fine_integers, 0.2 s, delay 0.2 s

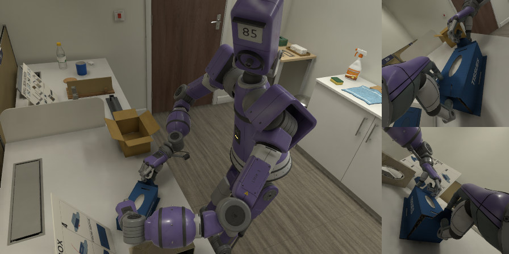R 415 -5 908, 50 35 -79, 65 46 61, 9, tips 17 30 106, 18 64 108, 6 43 74, -10 40 66. L 502 144 888, 3 -27 -96, -12 95 -27, 33, tips 16 -14 109, 15 -80 110, 6 -43 74, -10 -40 66. Base. Camera 539 805 1769, -28 -77 -57, -95 29 8
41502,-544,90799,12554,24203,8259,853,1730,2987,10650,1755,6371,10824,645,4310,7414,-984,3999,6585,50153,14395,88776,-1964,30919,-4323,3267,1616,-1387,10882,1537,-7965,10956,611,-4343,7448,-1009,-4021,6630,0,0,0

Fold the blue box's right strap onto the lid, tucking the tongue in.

40347,-2648,90283,14060,25024,5726,412,1723,3322,10423,1768,6041,10567,645,4310,7114,-984,4000,6285,50021,14416,88104,-1994,30984,-4153,1815,1737,-1798,10845,1536,-7386,10948,609,-4343,7458,-1009,-4070,6577,-6,-15,0
